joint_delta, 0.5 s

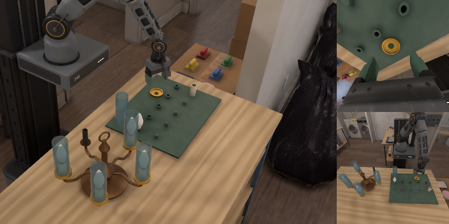R joints -25 37 111 0 31 51, 446 182 102, 1 0 -100, -43 -90 0, 77. Torso joints 588. Base. Camera 1190 -1239 1259, -33 69 -64, 87 49 9

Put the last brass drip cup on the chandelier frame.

R493583471499446498500 B500500500
